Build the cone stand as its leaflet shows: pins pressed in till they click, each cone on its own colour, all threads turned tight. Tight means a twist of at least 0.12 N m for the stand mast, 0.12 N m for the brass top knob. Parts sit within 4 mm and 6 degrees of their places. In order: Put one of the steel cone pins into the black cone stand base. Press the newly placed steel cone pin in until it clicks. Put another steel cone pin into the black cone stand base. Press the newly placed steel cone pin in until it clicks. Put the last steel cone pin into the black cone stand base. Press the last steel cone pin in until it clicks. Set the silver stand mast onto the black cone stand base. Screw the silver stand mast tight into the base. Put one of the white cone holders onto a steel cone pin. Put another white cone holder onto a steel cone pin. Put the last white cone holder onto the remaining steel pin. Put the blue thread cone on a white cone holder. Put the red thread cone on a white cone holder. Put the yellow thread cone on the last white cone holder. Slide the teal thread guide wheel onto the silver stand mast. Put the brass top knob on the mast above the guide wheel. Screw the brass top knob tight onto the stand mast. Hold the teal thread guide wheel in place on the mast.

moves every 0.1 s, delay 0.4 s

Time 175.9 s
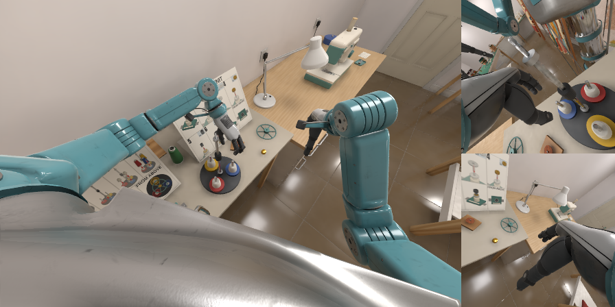C557 R565593324500600500533500595096t515488623i521606624m504606625e579593252 L501615337503600497421504561056t515488624i524418625m507417626e428575312 E517558

L465478520499482497500
L460483521499482497500e467487489
L455487522499482497500
L453490523500481498500
L452491523500481498500
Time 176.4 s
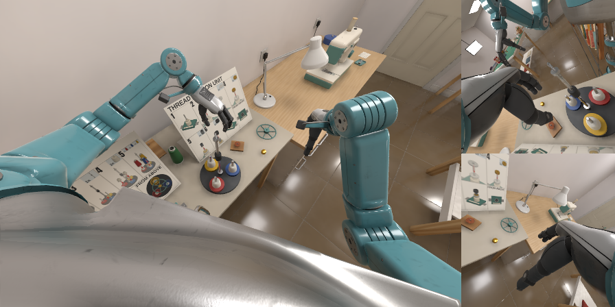C557 R565593324500600500533500595096t515488623i521606624m504606625e579593252 L487597347510599497406510531056t515488624i524418625m507417626e413569310 E517558

L453491523500482498500
L452491523500482498500
L453492522500482498500
L454496521501482498500
L456500521501482498500
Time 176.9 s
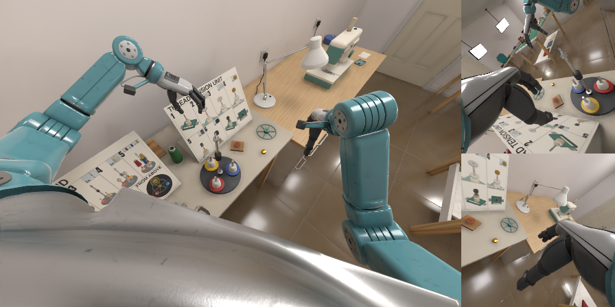C557 R565593324500600500533500595096t515488623i521606624m504606625e579593252 L465591359515599500401515501056t515488624i524418625m507417626e399564305 E517558

L458507519501482498500
L461513518501481498500
L464520516502481498500
L466525514502482498500e492501487
L468531513502482498500e494504488
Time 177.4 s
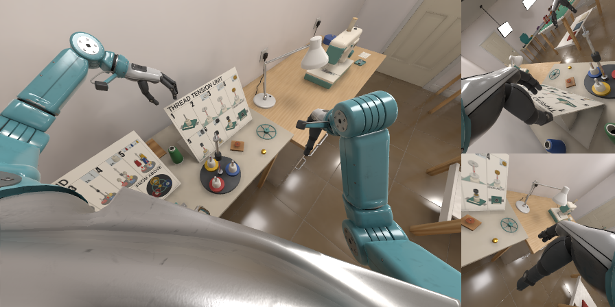C557 R565593324500600500533500595096t515488623i521606624m504606625e579593252 L439590372519598506408520465056t515488624i524418625m507417626e388558296 E517558

L469536513502482498500
L471540512502482498500
L474540511502483499500
L482537507502488500500
L491531503501494500500
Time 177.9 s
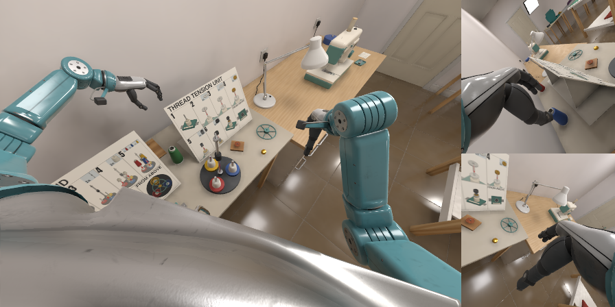C557 R565593324500600500533500595096t515488623i521606624m504606625e579593252 L421604381519597515426525437056t515488624i524418625m507417626e385560290 E517558

L497519501
L500507501
hold
hold
hold
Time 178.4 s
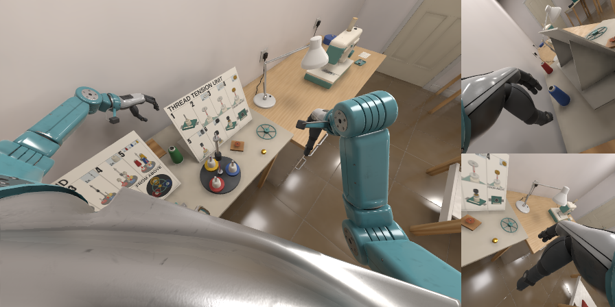C557 R565593324500600500533500595096t515488623i521606624m504606625e579593252 L412621384518596521439527425056t515488624i524418625m507417626e388568288 E517558

B504498500
B515493500
B528487500
B539482500
B545479499
B543480499
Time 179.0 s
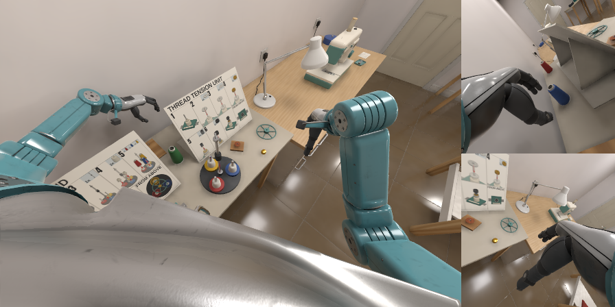C557 R565593324500600500533500595096t515488623i521606624m504606625e581593254 L413622385518596521439527425056t515488624i524418625m507417626e390569290 E517558

B534484500
B521490500
hold
hold
L497512496500499500500 B500500500
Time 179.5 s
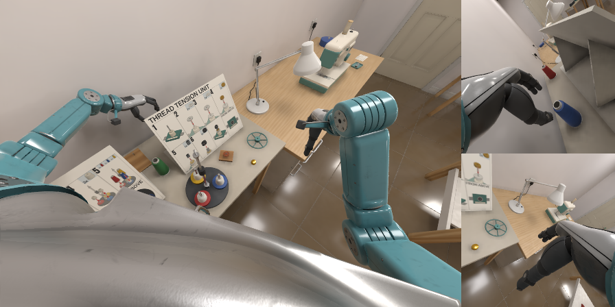C558 R564593324500600500533500595096t515488623i521606624m504606625e580593253 L412622384517596521439527425056t515488624i524418625m507417626e389569289 E517558

L498525496
L500530498499499501500
L499525497500498501500
L497515496
L498506498
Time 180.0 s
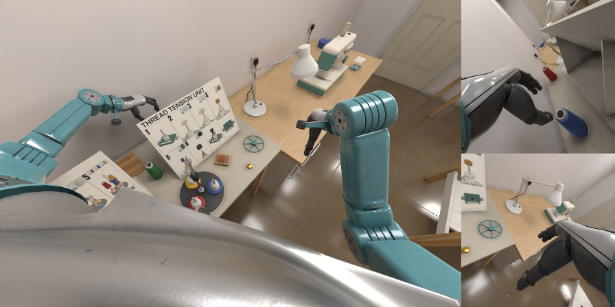C557 R565593324500600500533500595096t515488623i521606624m504606625e580593253 L412625384517596521440527425056t515488624i524418625m507417626e391571289 E517558

L501502501
hold
hold
hold
hold
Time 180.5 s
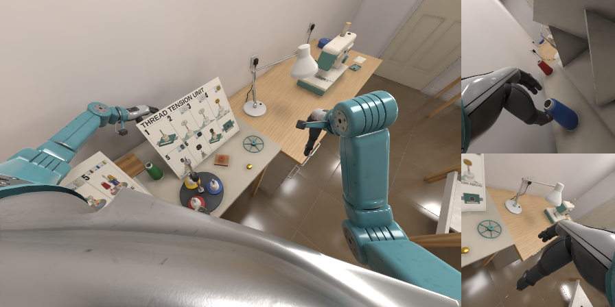C557 R565593324500600500533500595096t515488623i521606624m504606625e579593252 L411634383516596521441526424056t515488624i524418625m507417626e393575288 E517558

Le495492502
Le491485504
Le491484505
Le493485505
Le494486506
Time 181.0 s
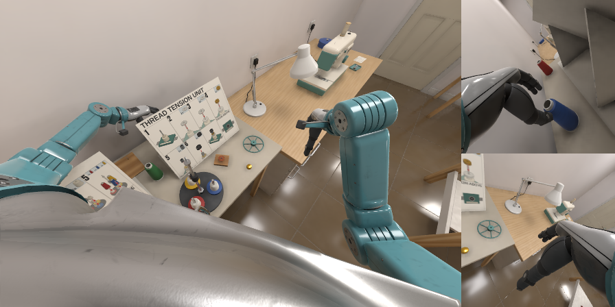C557 R565593324500600500533500595096t515488623i521606624m504606625e579593252 L412634383516596521441526424056t515488624i524418625m507417626e392573288 E517558

Le495487506
Le496487506
Le497488506
Le498489506
Le498490505
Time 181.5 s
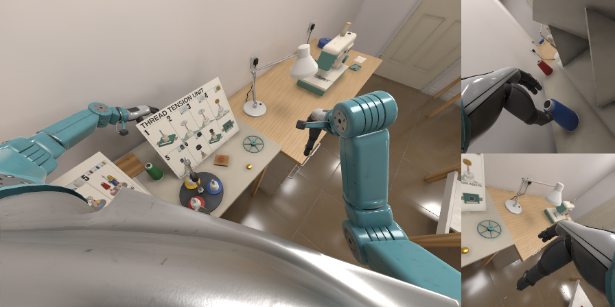C557 R565593324500600500533500595096t515488623i521606624m504606625e579593252 L412634383516597521441526424056t515488624i524418625m507417626e389567291 E517558

hold
hold
hold
hold
L501510501t500495500i500504500m500505500
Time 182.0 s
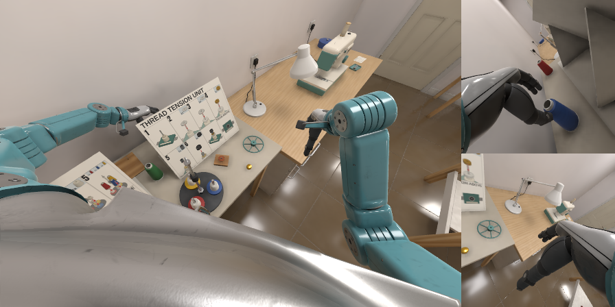C557 R565593324500600500533500595096t515488623i521606624m504606625e579593252 L411634383516596521441526424056t515488624i524418625m507417626e387560294 E517558

L501520502i500505500
L501524502t500495500m500505500e517523504
L500521501t500496500i500505500m500506500e516522503
L500514499t500496500i500505500m500506500
Lt500496500m500506500
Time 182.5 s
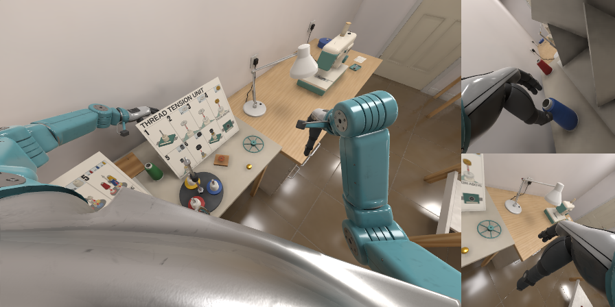C557 R565593324500600500533500595096t515488623i521606624m504606625e579593252 L412637383516596521441526424052t515487624i524419625m507419626e388561294 E517558

Lt500501500i500504500m500506500
Li500504500m500506500
Li500504500m500501499
L500501500i500504500
Lt500498500i500499500m500502499
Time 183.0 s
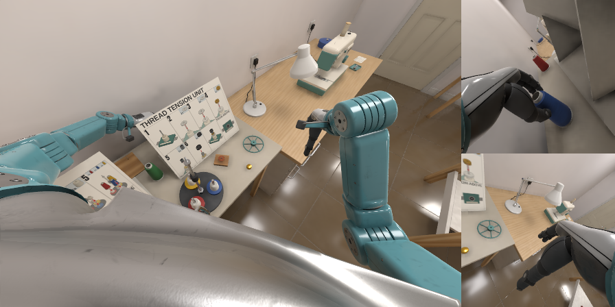C557 R565593324500600500533500595096t515488623i521606624m504606625e579593252 L412644383516596521441526424039t515482625i524427625m507428626e394569295 E517558

Lt501493499i500501499m499505499
Lt501489499i500503499m499507499
Li500505500
Li499505500
Li499505499m500506498
Lt500490498
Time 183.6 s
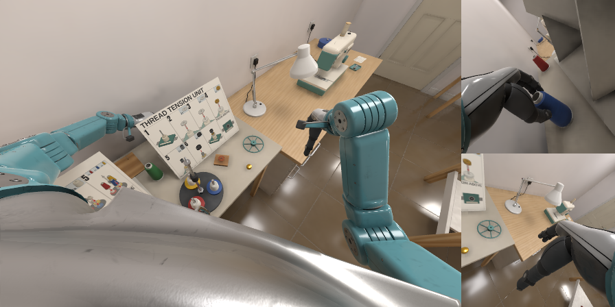C557 R565593324500600500533500595096t515488623i521606624m504606625e579593252 L412644383516596521441526424038t515483624i524429625m507430625e394569295 E517558

Lm500507498
Lt501489498
L500498500i500505499
L500488500t501488498
L501475500
L502464501500501500500i499505499
L506457503500503500500t500487498m500507498
